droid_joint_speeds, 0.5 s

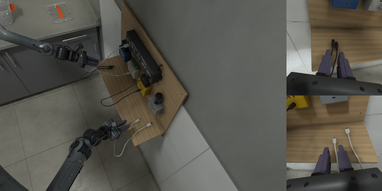R joints 11 40 -59 98 27 -30 -138, 533 -188 55, 87 14 -47, 16 -99 0, 22. L joints 0 45 -36 96 3 -14 -137, 537 264 55, 84 -28 -47, -31 -95 0, 19. Torso joints 585. Base. Camera 341 -545 1055, 31 41 -86, 89 -45 10

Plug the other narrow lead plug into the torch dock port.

[0.19, -0.20, 0.03, -0.38, -0.20, 0.10, 0.11, 0.77, 0.18, -0.31, -0.10, -0.28, 0.12, -0.06, -0.14, 0.80, 0.000, 0.000, 0.000, 0.000]
